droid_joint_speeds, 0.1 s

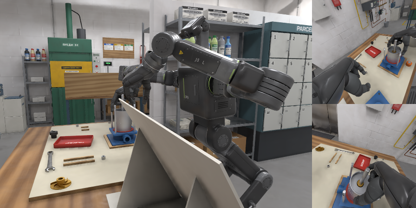R joints 100 28 -84 126 55 -92 117, 435 -7 156, 11 32 -94, 97 -25 3, 57, tips 15 -2 124, 15 96 125, 6 44 74, -10 40 66, -21 40 59. L joints 97 71 -68 107 109 -73 16, 440 252 233, -17 -30 -94, -87 49 0, 16, tips 15 -25 124, 15 -69 125, 6 -44 74, -10 -40 66, -22 -39 60. Torso joints 243. Base. Camera 647 971 343, -35 -92 -16, -93 36 1

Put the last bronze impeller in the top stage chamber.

[0.22, 0.09, 0.29, -0.09, 0.41, 0.02, -0.38, 0.41, 0.000, 0.000, 0.000, 0.000, 0.000, 0.000, 0.000, 0.000, 0.000, 0.000, 0.000, 0.000, 0.000, 0.000, 0.000, -0.03, -0.06, -0.07, -0.07, -0.39, 0.13, 0.33, 0.83, 0.000, 0.000, 0.000, 0.000, 0.000, 0.000, 0.000, 0.000, 0.000, 0.000, 0.000, 0.000, 0.000, 0.000, 0.000, 0.000, 0.000, 0.000, 0.00]
